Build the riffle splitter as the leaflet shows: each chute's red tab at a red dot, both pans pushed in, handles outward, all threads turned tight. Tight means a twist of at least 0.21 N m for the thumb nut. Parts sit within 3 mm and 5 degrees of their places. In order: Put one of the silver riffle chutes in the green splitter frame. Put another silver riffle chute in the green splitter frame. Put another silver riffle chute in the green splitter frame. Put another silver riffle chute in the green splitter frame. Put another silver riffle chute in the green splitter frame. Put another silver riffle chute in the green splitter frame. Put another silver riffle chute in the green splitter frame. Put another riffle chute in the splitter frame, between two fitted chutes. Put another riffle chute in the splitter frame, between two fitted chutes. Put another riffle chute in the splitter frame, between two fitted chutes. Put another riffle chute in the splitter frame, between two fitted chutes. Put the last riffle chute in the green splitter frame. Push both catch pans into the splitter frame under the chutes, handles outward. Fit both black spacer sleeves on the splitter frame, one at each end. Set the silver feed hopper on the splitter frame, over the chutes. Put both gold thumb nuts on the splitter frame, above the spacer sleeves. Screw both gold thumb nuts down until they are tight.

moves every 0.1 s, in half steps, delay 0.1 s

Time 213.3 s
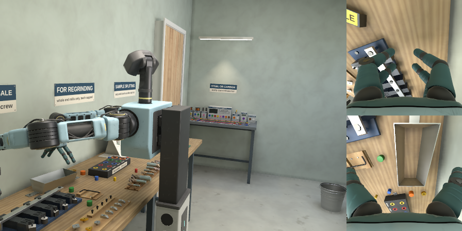C508 R357615617500600500411500546111t519405613i519593614m481591616r481407614e419558665 L329625517500600500419500558037t518526631i519473631m481474631r481526631e399550489

hold
hold
hold
hold
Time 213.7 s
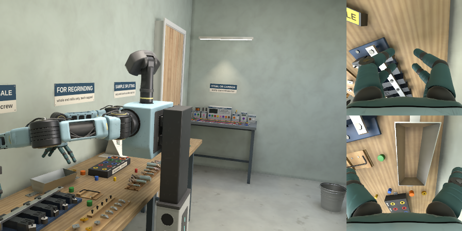C508 R358615617500600500411500546111t519405613i519593614m481591616r481407614e418558664 L330625517500600500419500558037t518526631i519473631m481474631r481526631e399550489

hold
hold
hold
R496512509t500509506i500491506m500491505r500509506
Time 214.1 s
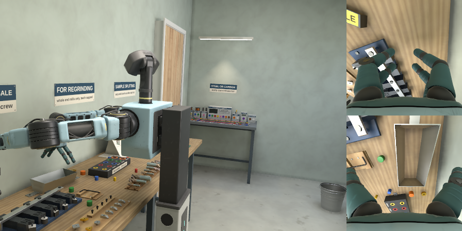C508 R358615617500600500411500546111t519405613i519593614m481591616r481407614e418558664 L329625517500600500419500558037t518526631i519473631m481474631r481526631e399550489

R486528515t500513509i500487509m500487508r500513509
R472554523500502500500t500513508i500487508m500493504r500513508
R466570529t500506503i500495503m500495503r500505503
R473568525t500504503i500497502m500497503r500503502
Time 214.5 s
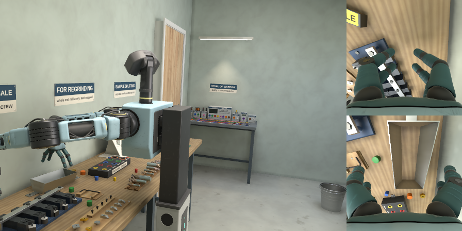C508 R354621619501600500411501546111t519419621i519582622m481581622r481419622e418560662 L329625517500600500419500558037t518526631i519473631m481474631r481526631e399551489

R487554517t500501501i500499500m500498501r500501500
R498530508t500504502i500494503m500494503r500506503
R504514502t500502501i500497502m500499501r500502502
Ri500499501r500501501
